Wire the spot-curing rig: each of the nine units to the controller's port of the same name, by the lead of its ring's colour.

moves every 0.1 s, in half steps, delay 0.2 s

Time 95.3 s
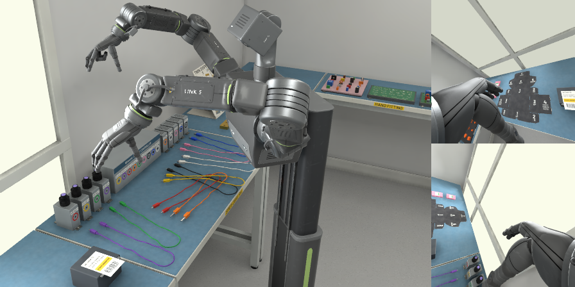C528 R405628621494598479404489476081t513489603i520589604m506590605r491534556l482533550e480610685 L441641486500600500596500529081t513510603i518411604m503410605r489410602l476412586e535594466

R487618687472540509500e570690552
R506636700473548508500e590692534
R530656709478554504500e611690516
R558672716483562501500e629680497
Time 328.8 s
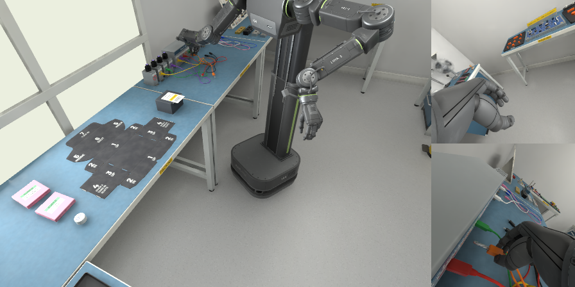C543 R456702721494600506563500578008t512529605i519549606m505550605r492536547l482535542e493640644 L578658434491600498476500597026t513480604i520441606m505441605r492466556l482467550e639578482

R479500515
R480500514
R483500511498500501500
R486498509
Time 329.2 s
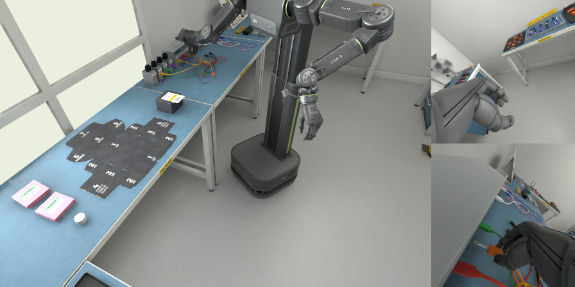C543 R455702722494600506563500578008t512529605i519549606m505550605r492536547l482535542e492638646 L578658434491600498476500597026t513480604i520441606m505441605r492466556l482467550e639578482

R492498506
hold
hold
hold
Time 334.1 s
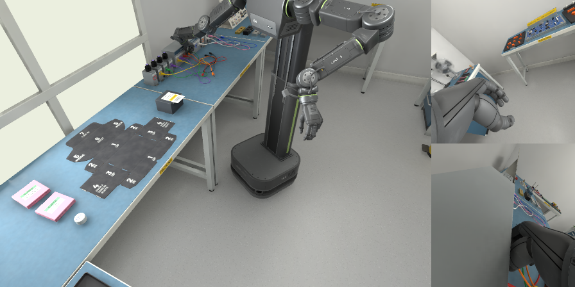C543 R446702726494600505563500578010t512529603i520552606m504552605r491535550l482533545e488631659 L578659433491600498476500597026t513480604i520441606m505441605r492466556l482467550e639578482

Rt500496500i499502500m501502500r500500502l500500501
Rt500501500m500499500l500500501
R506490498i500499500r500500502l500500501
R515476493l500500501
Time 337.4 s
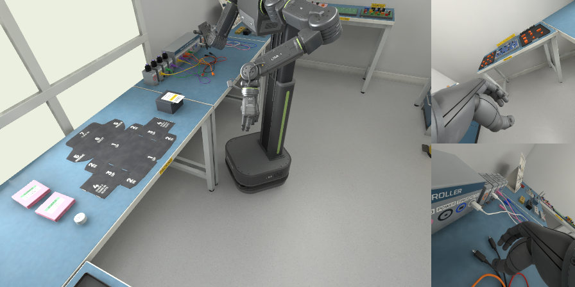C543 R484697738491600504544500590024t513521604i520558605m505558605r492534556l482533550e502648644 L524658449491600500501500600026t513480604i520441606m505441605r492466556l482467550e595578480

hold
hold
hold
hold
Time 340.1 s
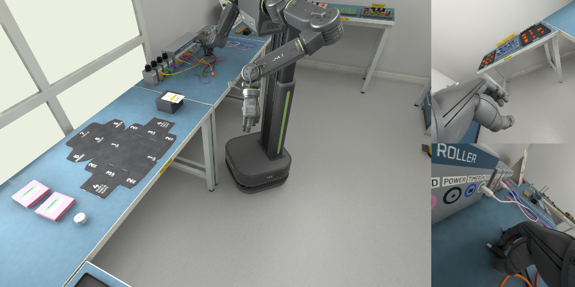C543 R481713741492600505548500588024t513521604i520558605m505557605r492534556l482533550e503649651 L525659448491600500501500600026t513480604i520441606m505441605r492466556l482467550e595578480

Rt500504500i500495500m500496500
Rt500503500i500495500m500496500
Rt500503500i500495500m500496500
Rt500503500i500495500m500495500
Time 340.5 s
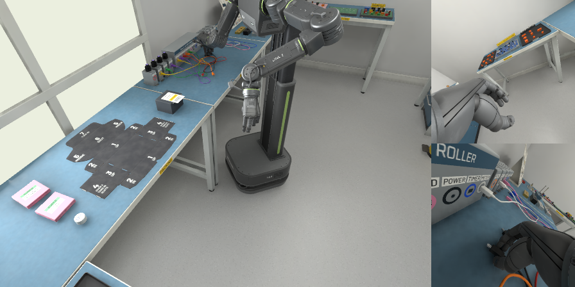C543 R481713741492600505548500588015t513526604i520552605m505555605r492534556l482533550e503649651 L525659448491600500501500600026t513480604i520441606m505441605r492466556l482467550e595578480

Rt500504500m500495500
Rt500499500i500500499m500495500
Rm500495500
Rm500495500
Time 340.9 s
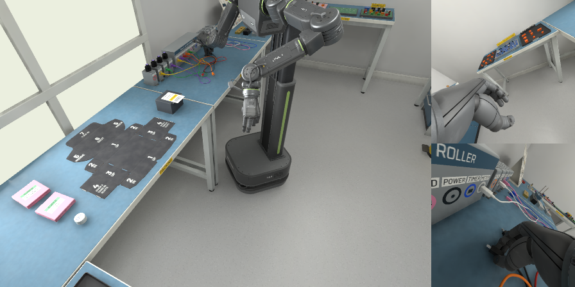C543 R481713741492600505548500588010t513527605i521549606m505551605r492534556l482533550e503649651 L525659448491600500501500600026t513480604i520441606m505441605r492466556l482467550e595578480

Rm500494500
Ri500501500m500494499
Rt500504499i499500500m500497498
Rt501513497i499496499m499495497r500500498l500500498
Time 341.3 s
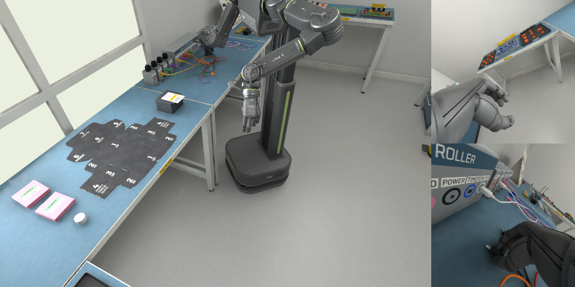C543 R481713741492600505548499588011t513525605i520549605m506548606r492534556l482533550e503649651 L525659448491600500501500600026t513480604i520441606m505441605r492466556l482467550e595578480

Rt502520493i498492497m499492495
Rt502520492i498491497m499489495r500500497l501500498
Rl501501498
Rt501518493i499490497r500500498
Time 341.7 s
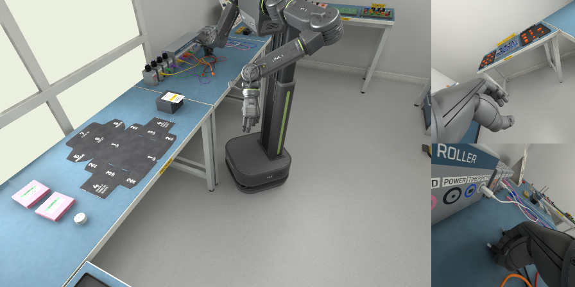C543 R481713741492600505548500588007t513529604i519549605m505548605r492534554l482533549e503649651 L525659448491600500501500600026t513480604i520441606m505441605r492466556l482467550e595578480

Ri499490496r500500498l500500498
Rr500500498l500500498
hold
Rr500500498l500500498
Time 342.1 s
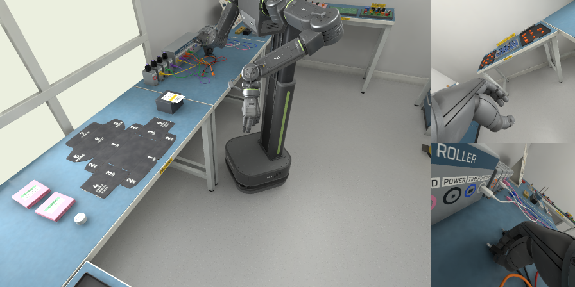C543 R481713741492600505548500588007t513529604i520548605m506548605r492534551l482534546e503649651 L525659448491600500501500600026t513480604i520441606m505441605r492466556l482467550e595578480

R500500500
R501486502r500501498l500501498
R501466502
R501446502
R501432502500498500500
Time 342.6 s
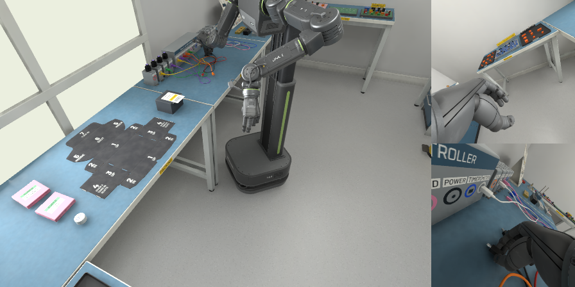C543 R481712741492600504548500588007t513529604i520548605m506548605r492534549l482534544e503649651 L525659448491600500501500600026t513480604i520441606m505441605r492466556l482467550e595578480

R500424503500494500500r500501499
R497422505500492500500
R492444512
R486472517
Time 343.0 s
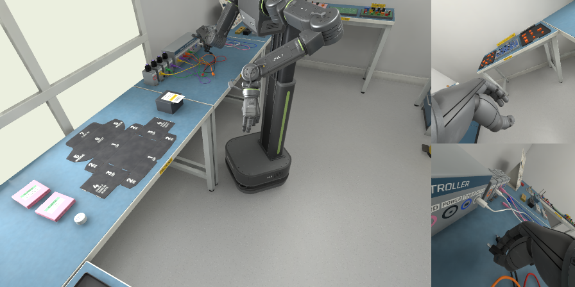C543 R481702741492600504547500588007t513529604i520548605m506548605r492535548l482535543e501648648 L525658448491600500501500600026t513480604i520441606m505441605r492466556l482467550e595578480

R489492517
R492502512
R496502508
hold
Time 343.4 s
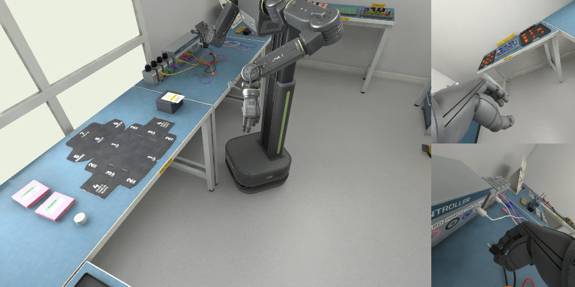C543 R479697743492600504545500589007t513529604i520548605m506548605r492535547l482535543e499647649 L525658448491600500501500600026t513480604i520441606m505441605r492466556l482467550e595578480

hold
hold
hold
R480508514499498498500
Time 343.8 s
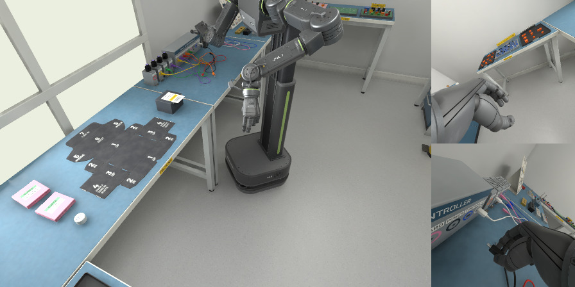C543 R478697743492600504545500589007t513529604i520548605m506548605r492535547l482535543e499647650 L525658448491600500501500600026t513480604i520441606m505441605r492466556l482467550e595578480

R458516525499496498500
R434522537497494497500
R424526543499492498500
R430520541499494498500t500518493r499501499
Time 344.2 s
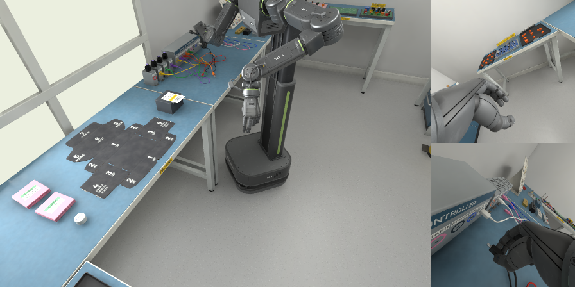C543 R475699745493600504544500590007t513529604i520548605m506548605r492535547l482535543e498647652 L525659448491600500501500600026t513480604i520441606m505441605r492466556l482467550e595578480

R442512533
R460504523
R472502516
R479500512
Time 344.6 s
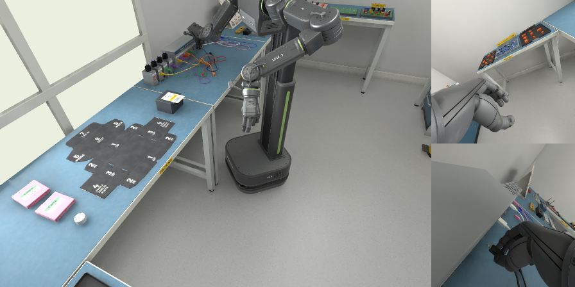C543 R464702751494600503541500591007t513529604i520548605m506548605r491536547l482535543e494643662 L525658448491600500501500600026t513480604i520441606m505441605r492466556l482467550e595578480

R482500510
hold
hold
hold
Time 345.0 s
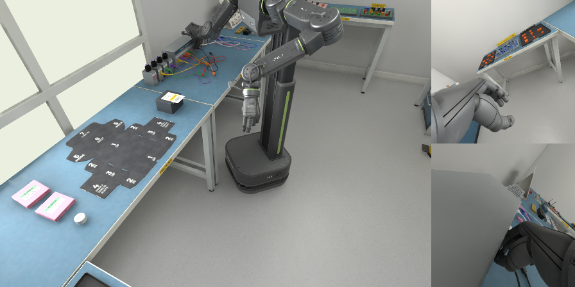C543 R461702753494600503541500591007t512529604i520548605m506548605r491536547l482535543e493641667 L525658448491600500501500600026t513480604i520441606m505441605r492466556l482467550e595578480

R497500503
hold
hold
R494500502t504530485i497485493m499484491r500500501
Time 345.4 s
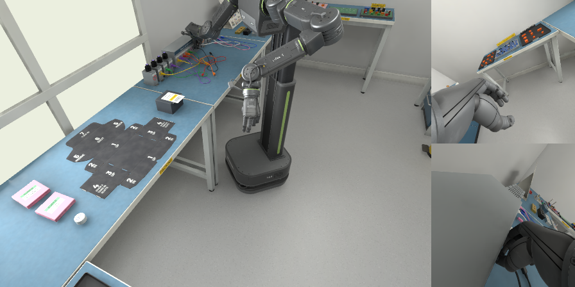C543 R460702753494600503541500591007t512529604i520548605m505548605r491536547l482535543e492641667 L525659448491600500501500600026t513480604i520441606m505441605r492466556l482467550e595578480

R491500502t508542472i496478488m498477485
R488500502t508542470i497477487
R487500503t509542470i498476487m500476485r500500499
R487500503m499476484
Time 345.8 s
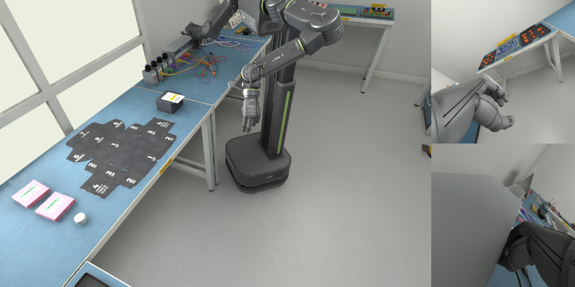C543 R460702753494600503541500591006t511530604i518548604m504547605r491536548l482535543e492641667 L525659448491600500501500600026t513480604i520441606m505441605r492466556l482467550e595578480

hold
hold
hold
hold
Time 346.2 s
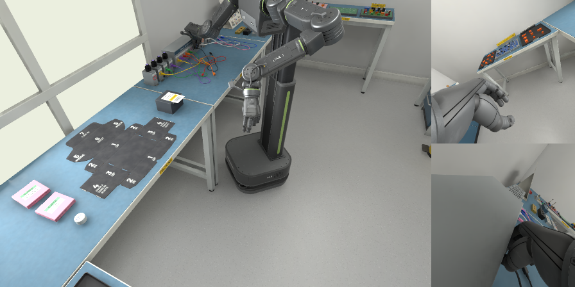C543 R459702753494600503541500591005t512530603i519549605m505548606r491536547l482535543e492640668 L525658448491600500501500600026t513480604i520441606m505441605r492466556l482467550e595578480

hold
R493500501
R490500501
R484500500
R482500500t507540471i496475485
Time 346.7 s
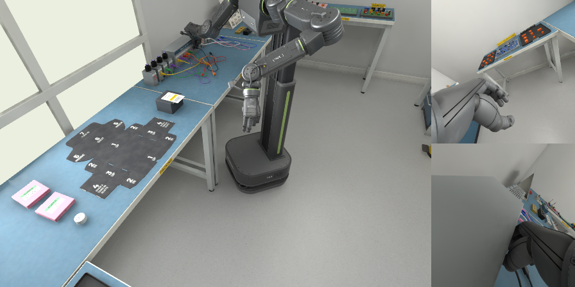C543 R459702753494600503541500591005t512530603i519549605m505548606r491536547l482535543e492640668 L525658448491600500501500600026t513480604i520441606m505441605r492466556l482467550e595578480

R479500500
R477500501t509541470i496476487
hold
R478500502
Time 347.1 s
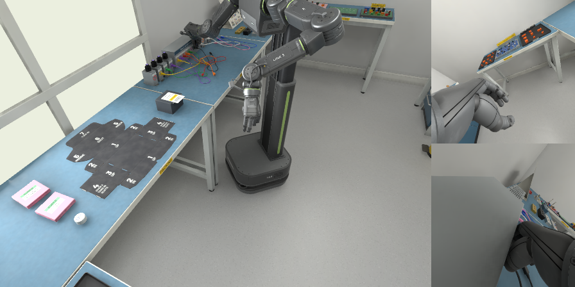C543 R458702753494600503542500591005t511531603i519549605m505548606r491536547l482535543e491640669 L525658448491600500501500600026t513480604i520441606m505441605r492466556l482467550e595578480

hold
R480500501
R488500502
R494500502
R500500503
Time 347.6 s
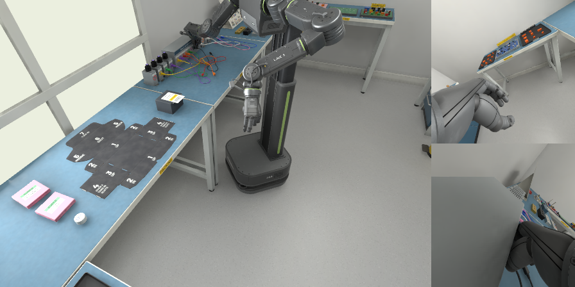C543 R458702753494600503542500591005t510531603i520549605m505548606r491536547l482535543e491640670 L526658448491600500501500600026t513480604i520441606m505441605r492466556l482467550e595578480

R503500503
hold
hold
hold
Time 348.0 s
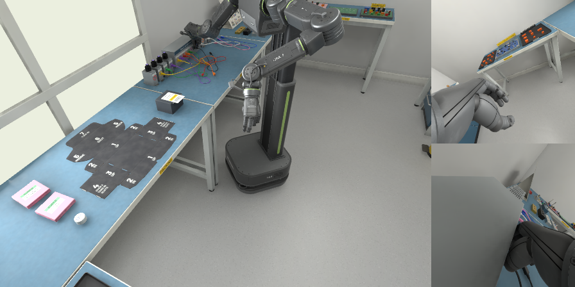C543 R459702753494600503542500591005t511531603i520549605m505548606r491536547l482535543e492640669 L525658448491600500500500600026t513480604i520441606m505441605r492466556l482467550e595578480

hold
Rt503525489i497487495m499486493
Rt499500500i499500500m500499500
Rt500499500i500501500m501501500
Rt501499500i501502500m503502500
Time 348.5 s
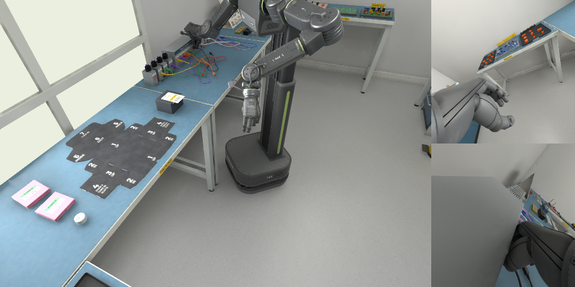C543 R458702753494600503541500591006t511530603i519549605m502548606r491536547l482535543e492640669 L525659448491600500500500600026t513480604i520441606m505441605r492466556l482467550e595578480

Rt502499499i501502499m501502499
Rt501499499i500502499m501502499
Rt501493500i500508500m500508499r500500502l500500502
Rt501493501i500507501r500499503l500499503
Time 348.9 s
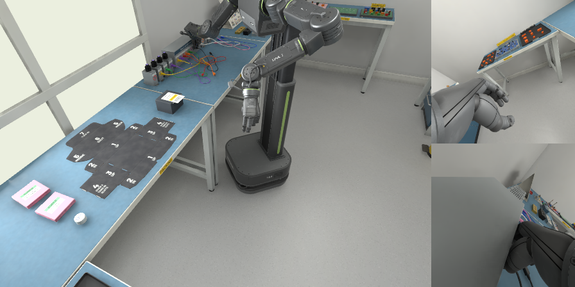C543 R458702753494600503541500591012t511527603i520551605m505551606r491536547l482535543e492640669 L525658448491600500501500600026t513480604i520441606m505441605r492466556l482467550e595578480

Rt501495501i500504501m500505500r500497504l501498503
Rr500499505l501499504
R509492498r500500503l500500503
R521474490r500500503l500500503
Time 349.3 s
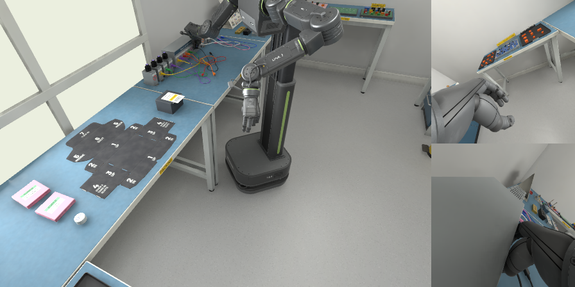C543 R458702753494600503541500591025t512521604i520558606m505558605r491534551l482533546e492640669 L525658448491600500501500600026t513480604i520441606m505441605r492466556l482467550e595578480

R540460482r500500502
R559452471501504502500
R581458472501500502500r500500501
R601470483501494502500
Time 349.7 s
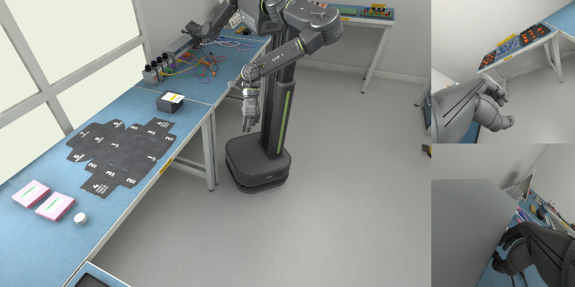C543 R462698752493600503541500591025t512520604i520558606m505558605r491534555l482533550e492641665 L525658448491600500501500600026t513480604i520441606m505441605r492466556l482467550e595578480

R610484504500480500500
R611494530498468501500
R604496546500458500500
R601498551500454500500
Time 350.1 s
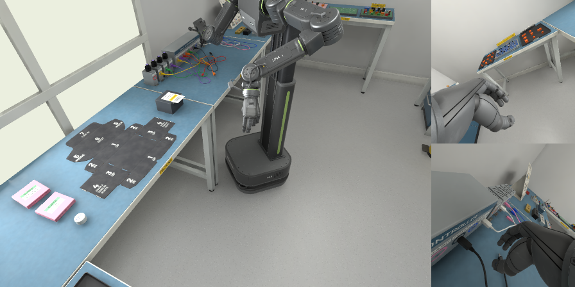C543 R476693749492600503537500593025t512520604i520558606m505558605r491534555l482533550e497646656 L525659448491600500501500600026t513480604i520441606m505441605r492466556l482467550e595578480

R599498550500452500500
R601498543500450500500
R603496539500450500500
R605496532501450502500
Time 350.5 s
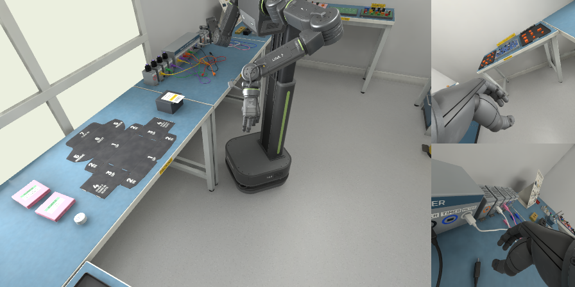C543 R492693757492600500514501599025t512520604i520558606m505558605r491534555l482533550e509652660 L525658448491600500501500600026t513480604i520441606m505441605r492466556l482467550e595578480

R606498526501450502500
R608498519501450502500
R610498512498450501500e618502529
R611498508498450501500e616496526
